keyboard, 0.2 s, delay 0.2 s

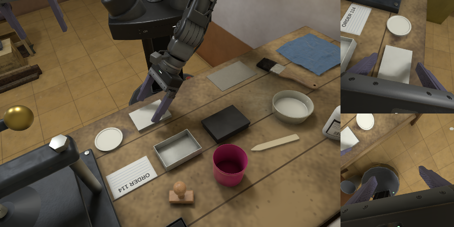R -406 321 633, 0 100 0, -99 0 -16, 110. L -130 556 515, -55 77 -31, -49 1 87, 101. Camera 601, -8 75 65, 99 10 0

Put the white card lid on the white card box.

L> f1
